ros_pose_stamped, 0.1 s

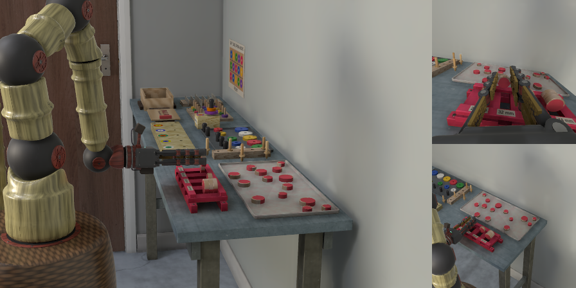R 504 110 94, 96 -27 -5, -26 -95 18, 28. Base. Camera -275 -1408 600, 47 84 -27, 88 -48 1
pose: {position: {x: 0.5043, y: 0.1104, z: 0.0944}, orientation: {x: 0.722, y: -0.033, z: 0.673, w: 0.159}}
gripper: {position: 0.0281}
base: {forward: 0.0000, left: 0.0000, turn_left: 0.000}

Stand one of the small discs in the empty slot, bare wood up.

pose: {position: {x: 0.4991, y: 0.1061, z: 0.0856}, orientation: {x: 0.708, y: -0.010, z: 0.676, w: 0.203}}
gripper: {position: 0.0190}
base: {forward: -0.0001, left: 0.0000, turn_left: 0.000}
